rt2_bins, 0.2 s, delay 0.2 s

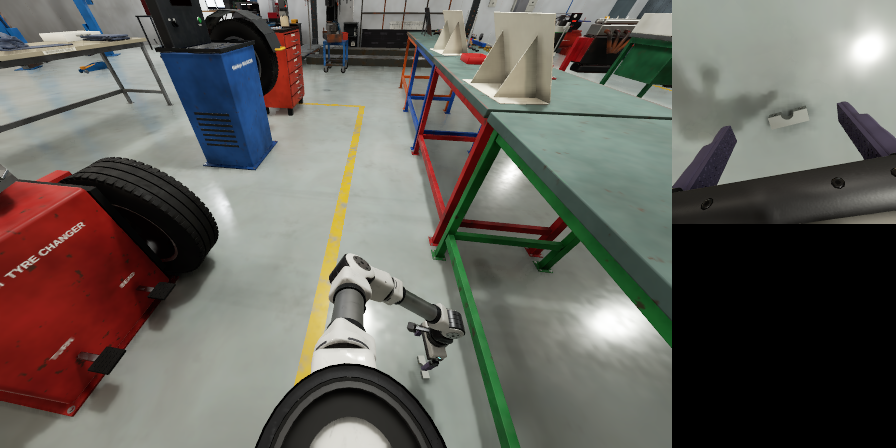R 561 -258 182, -4 13 -99, 100 9 -2, 104. Base. Camera 251 12 1077, 71 10 -69, 14 -99 0

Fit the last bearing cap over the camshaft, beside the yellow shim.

0 128 119 103 128 128 131 15 128 128 128
